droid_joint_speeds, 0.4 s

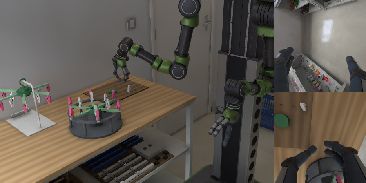R joints 57 3 118 -11 -89 -162, 296 -578 159, -1 11 -99, -21 97 11, 19, tips 0 -18 146, 12 17 146, -12 17 146. L joints 0 -20 130 0 -105 0, 431 220 124, 71 0 -71, -71 0 -71, 126, tips 0 75 145, 12 -74 147, -12 -74 147. Torso joints 695. Base. Camera 1574 922 955, -62 -67 -41, -71 70 -5

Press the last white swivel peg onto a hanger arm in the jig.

[0.51, -0.01, -0.31, 0.06, 0.34, -0.08, 0.85, 0.000, 0.000, 0.000, 0.000, 0.000, 0.000, 0.000, 0.000, 0.000, 0.00, 0.00, 0.00, 0.00, 0.00, 0.00, 0.00, 0.000, 0.000, 0.000, 0.000, 0.000, 0.000, 0.000, 0.000, 0.000, 0.000, 0.000, 0.000, 0.000]
